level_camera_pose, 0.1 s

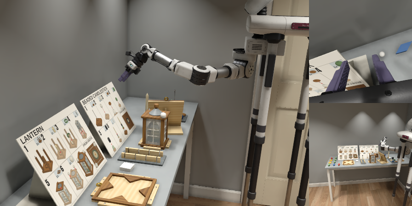R -177 401 1838, -65 76 -2, 24 23 94, 47. Base. Camera 672, 1 28 96, 100 -3 0
R456600709435576498524523594047 B500500500

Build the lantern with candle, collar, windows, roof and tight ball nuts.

R450613719439579499496498600047
